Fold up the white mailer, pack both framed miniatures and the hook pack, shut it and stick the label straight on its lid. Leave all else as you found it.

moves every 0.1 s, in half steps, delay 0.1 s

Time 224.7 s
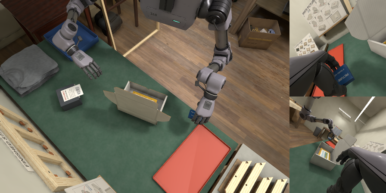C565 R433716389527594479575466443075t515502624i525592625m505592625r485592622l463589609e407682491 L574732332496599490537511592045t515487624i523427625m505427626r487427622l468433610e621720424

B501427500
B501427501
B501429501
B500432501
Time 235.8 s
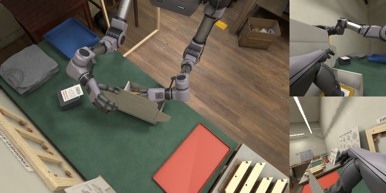C565 R475684330585550483503464407075t515502624i525592625m505592625r485592622l463589609e465696430 L504730365441570540580546539096t515538607i529368604m505367605r481367602l455376583e578723428

hold
hold
hold
hold
hold
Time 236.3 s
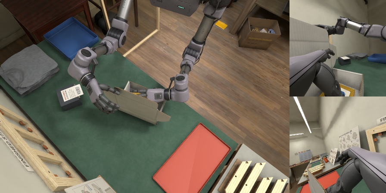C565 R475684330585550483502464407075t515502624i525592625m505592625r485592622l463589609e465696431 L504730365441570539580546539096t515538607i529368604m505367605r481367602l455376583e578723428

R498500501 L498500501
hold
hold
hold
R507498512 L500510500
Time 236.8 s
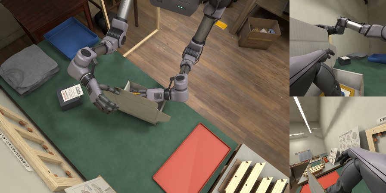C565 R475684330585550483502464407075t515502624i525592625m505592625r485592622l463589609e465696431 L504730365441570539580546539096t515538607i529368604m505367605r481367602l455376583e577723428

R513496525497500499500 L500522500
R516496534 L502528499
R516498534497498499500 L502524499
R521500543492496502500 L502518499
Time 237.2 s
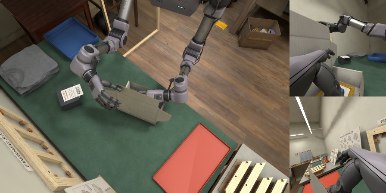C565 R478683336585550482503462408073t514503624i525592625m505592625r485592622l463589609e467701435 L504734364441570540580546539096t517538607i529368604m505367605r481367602l455377584e578723428

R525504555486492503500t501498500 Ll500499498
R528510557480490504500
R524514549476488506500t502495500 Lt496501499l499497495
R521520539472488506500 Lt495501499l499494492
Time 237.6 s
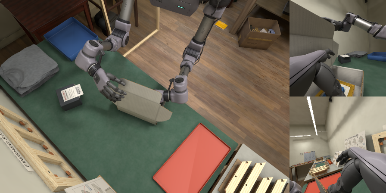C565 R482684347584550480510450414071t515506625i525592625m505592625r485592622l463589609e469709443 L504734364442571539581545539096t518537607i529368604m505367605r481367602l456381589e578723428

R516526530468488508500t501493499 Ll498493490
R512530523466486509500t500491499 Lt494502498l498492489
R508534516466486509500t500489499 Lt494502498l498491488
R505536509466488509500t499487499 Lt494503497l498489486
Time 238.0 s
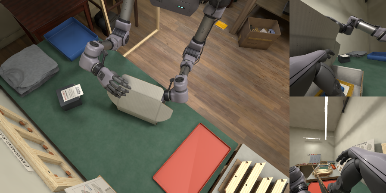C565 R485688351583550477519434427068t516509625i525592625m505592625r485592622l463589609e468712447 L505734365442571540581544539096t517536608i529368604m505367605r481367602l457383591e578724429

R502540504467488511500t499484498 Lt494504497l497488484
R500540500467488511500t499482498 Lt494504496l497487482
R496530497470490512500t499479498 Lt494505496r500496497l497487482
R479488502481494508500t501478497 Lt494505495r500495496l497486480
